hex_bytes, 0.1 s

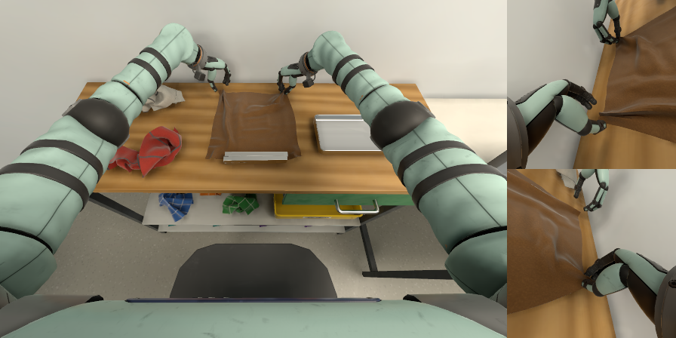R 110 481 563, -2 100 2, -77 -2 64, 0, tips 14 35 103, 18 47 105, 4 48 104. L -112 461 568, 2 100 2, -72 3 -70, 32, tips 12 -17 104, 18 -62 105, 4 -62 105. Base. Head 0 55. Camera 1355, 0 88 47, 100 0 0

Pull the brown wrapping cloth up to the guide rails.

800800800800800800FFF80080080080080080080080080080080080080080080092E800800800800800800800800800800800800800800
